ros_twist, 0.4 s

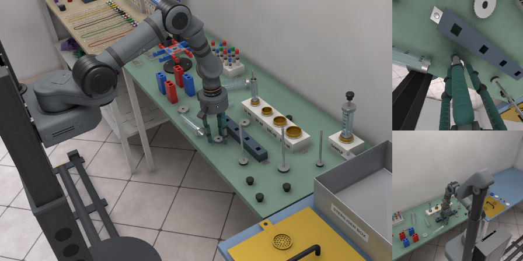R 532 -109 20, -1 -1 -100, 96 -27 0, 49. Base. Camera -51 -1293 1069, 31 73 -60, 87 -48 -13

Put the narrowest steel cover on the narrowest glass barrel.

twist: {linear: {x: 0.000, y: 0.000, z: 0.000}, angular: {x: 0.00, y: 0.00, z: 0.00}}
gripper: {position: 0.021}
cmd_vel: {linear: {x: 0.000, y: 0.000}, angular: {z: 0.000}}
